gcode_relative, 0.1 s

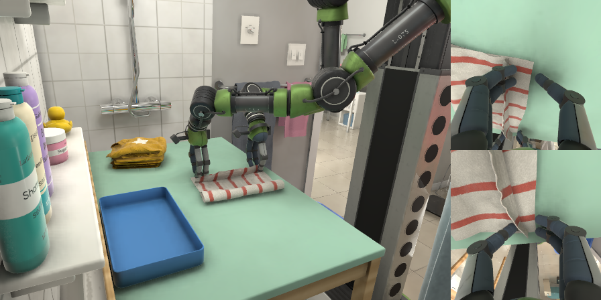R 363 -149 828, 0 10 -100, -10 -99 -9, 30, tips 0 -24 146, 12 23 147, -12 23 147. L 567 -173 829, 1 9 -100, 0 -100 -9, 30, tips 0 24 146, 12 -23 147, -12 -23 147. Base. Camera 890 697 1238, -41 -85 -34, -91 42 3

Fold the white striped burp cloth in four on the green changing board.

T1 G91 G1 X-0.2 Y-6.5 Z-0.1 A-0.4 B0.0 C0.0 S29.4
T2 G91 G1 X-0.3 Y-4.8 Z-0.2 A-0.5 B0.0 C0.0 S29.5
